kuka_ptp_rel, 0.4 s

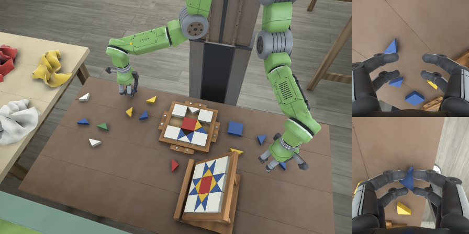R joints 66 -56 53 83 151 96 -100, 153 -364 25, 0 0 -100, -100 -8 0, 9, tips 19 -14 131, 18 11 131, -18 12 131, -18 -12 132. L joints 21 -37 55 72 144 110 -103, 351 301 61, 0 0 -100, 69 -72 0, 39, tips 18 28 131, 18 -28 131, -18 -28 130, -18 28 131. Torso joints 843. Base. Camera 776 88 914, -51 -19 -84, -29 96 -4

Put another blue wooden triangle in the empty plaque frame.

R: PTP_REL {A1 -9.13, A2 11.48, A3 2.92, A4 -6.38, A5 -5.08, A6 10.59, A7 11.33}
R: GRIP(0.0)
R: SET_thumb({thumb_x 0.1, thumb_y 2.0, thumb_z -0.9})
R: SET_index({index_x 0.0, index_y -0.8, index_z -1.3})
R: SET_middle({middle_x 0.0, middle_y -1.6, middle_z -1.2})
R: SET_ring({ring_x 0.0, ring_y 1.9, ring_z -0.8})
L: PTP_REL {A1 -0.02, A2 0.00, A3 0.10, A4 -0.24, A5 0.08, A6 -0.18, A7 0.11}
L: GRIP(39.6)
